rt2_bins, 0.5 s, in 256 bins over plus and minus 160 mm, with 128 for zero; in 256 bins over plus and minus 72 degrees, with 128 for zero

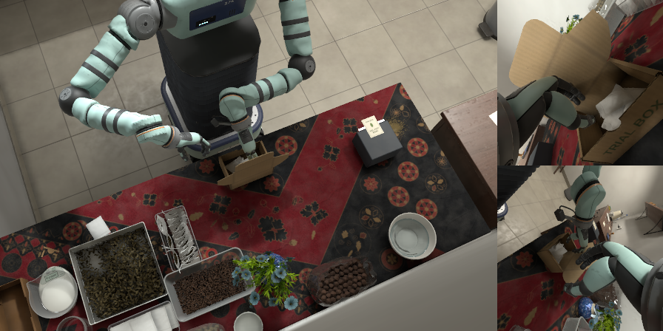R 500 -236 947, 34 0 -94, 1 100 1, 41, tips 13 12 105, 18 65 106, 4 65 105. L 533 -56 821, 28 19 -94, -96 8 -27, 33, tips 13 -17 104, 17 -62 106, 3 -62 105. Base. Camera 1036 -356 2318, -30 17 -94, 41 91 4

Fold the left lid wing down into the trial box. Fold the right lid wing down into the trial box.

0 145 136 123 119 129 151 169 128 131 128 128 123 128 128 125 128 116 146 170 119 152 85 149 128 128 128 128 128 128 128 128 128 128 128 128
